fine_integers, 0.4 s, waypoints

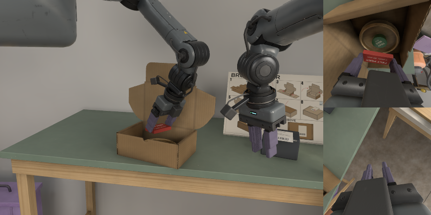R 528 -93 137, 28 1 -96, 4 -100 0, 30. L 443 275 107, -9 49 -87, -98 -20 0, 78. Base. Camera 4 -488 376, 49 84 -23, 87 -50 2
52806,-9317,13682,-31034,-670,-4363,2981,44267,27495,10716,-21296,17429,5654,7842,0,0,0

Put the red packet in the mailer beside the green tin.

52774,-9334,13678,-31036,-672,-4359,2981,44205,27500,6270,-21290,17447,5638,7665,-3,5,2
